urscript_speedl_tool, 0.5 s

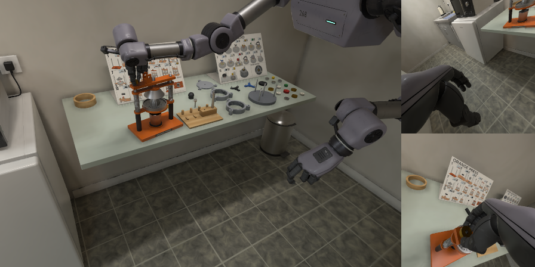R -243 432 950, 0 100 0, 4 0 100, 19, tips 13 29 124, 22 64 125, 5 62 125, -12 43 55, -28 40 51. L 346 531 547, 8 98 19, 96 -12 25, 59, tips 15 -9 124, 24 -84 125, 5 -84 126, -11 -40 66, -27 -37 60. Base. Camera 1479, 3 58 81, 100 -6 0

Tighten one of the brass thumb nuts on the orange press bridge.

speedl(in_tool([-0.001, 0.001, 0.001, 0.00, -0.01, -0.03]), a=5) # right
rq_move(198) # right
set_thumb([-0.013, -0.040, 0.011]) # right
set_index([0.002, 0.016, 0.004]) # right
set_middle([0.000, 0.012, 0.004]) # right
set_ring([0.000, 0.000, 0.000]) # right
set_little([0.000, 0.000, 0.000]) # right
speedl(in_tool([0.000, 0.000, 0.000, 0.00, 0.00, 0.00]), a=5) # left
rq_move(97) # left
set_thumb([0.000, 0.000, 0.000]) # left
set_index([0.000, 0.000, 0.000]) # left
set_middle([0.000, 0.000, 0.000]) # left
set_ring([0.000, 0.000, 0.000]) # left
set_little([0.000, 0.000, 0.000]) # left
set_base([0.000, 0.000, 0.000])
